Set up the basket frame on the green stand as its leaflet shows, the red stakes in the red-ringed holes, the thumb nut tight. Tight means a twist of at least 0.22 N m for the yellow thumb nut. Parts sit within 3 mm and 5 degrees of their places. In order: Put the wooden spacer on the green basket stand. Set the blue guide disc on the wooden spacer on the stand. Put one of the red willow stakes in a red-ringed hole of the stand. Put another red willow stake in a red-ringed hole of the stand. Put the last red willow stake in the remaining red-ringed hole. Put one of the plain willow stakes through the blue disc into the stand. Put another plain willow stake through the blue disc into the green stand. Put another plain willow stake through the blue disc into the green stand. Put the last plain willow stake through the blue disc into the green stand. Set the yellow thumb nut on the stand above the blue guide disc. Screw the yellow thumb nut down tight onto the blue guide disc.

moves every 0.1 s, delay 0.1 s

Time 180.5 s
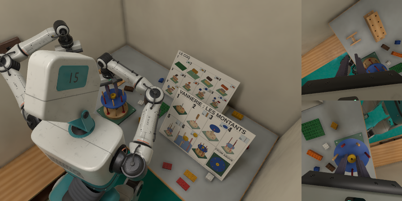C550 R442722442500600500407500463032e501671398 L390696471500600500592500540025e330651431

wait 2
R500500500500524500504
R500500500500548500500e500494499
R500500500500557500500
R500500500500558500500
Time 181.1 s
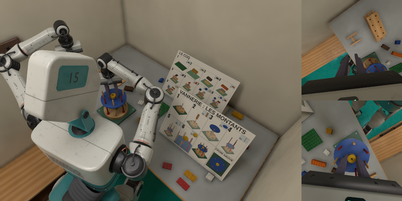C550 R442722442500600500401500487032e501670397 L390696471500600500592500540025e330651431

R500500500500558500500e500495499
R500500500500557500500
R500500500500557500500
R500500500500558500500e501494498
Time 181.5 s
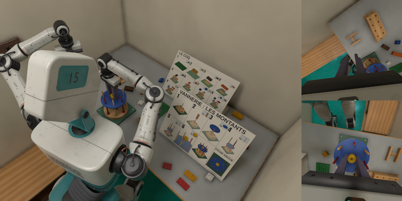C550 R442722442500600500434500575032e501668397 L390696471500600500592500540025e330651431

R500500500500558500500
R500500500500558500500
R500500500500558500500e499492498
R500500500500558500500
